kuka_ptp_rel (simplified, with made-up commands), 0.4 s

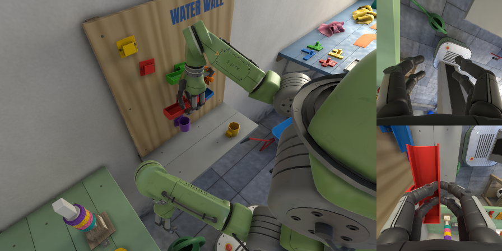R joints -29 5 76 39 123 151 -32, 507 61 1055, 7 13 -99, -100 0 -7, 0, tips 19 -5 145, 18 6 146, -18 6 146, -18 -6 146. L joints 25 -40 62 80 120 148 -156, 308 304 847, -16 -8 -98, 33 -94 2, 60, tips 19 38 146, 18 -38 146, -18 -38 146, -18 38 147. Torso joints 749. Base. Camera 101 379 1559, 52 -39 -76, -65 -76 -5

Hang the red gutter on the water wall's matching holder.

R: PTP_REL {A1 -0.56, A2 24.75, A3 -5.84, A4 -15.71, A5 -2.56, A6 5.13, A7 -2.66}
L: PTP_REL {A1 0.02, A2 -0.05, A3 0.02, A4 0.05, A5 0.00, A6 0.01, A7 -0.02}
L: GRIP(60.3)
